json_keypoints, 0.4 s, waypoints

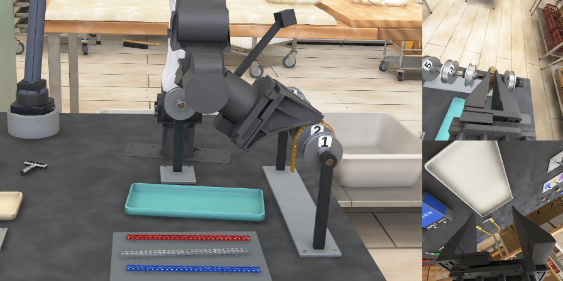R 350 -327 115, 31 29 -91, 3 95 31, 75. L 319 532 180, -17 82 -54, 98 21 0, 10. Camera 1287 473 489, -93 -8 -35, -11 99 4
{"right": {"points": [313.2, -361.6, 223.6, 349.0, -372.5, 100.1, 351.8, -282.2, 129.4]}, "left": {"points": [340.4, 433.2, 244.9, 334.1, 535.1, 180.0, 304.7, 528.8, 180.0]}}

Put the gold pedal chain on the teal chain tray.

{"left": {"points": [340.5, 433.4, 245.2, 332.0, 534.5, 179.9, 307.3, 529.4, 180.1]}}
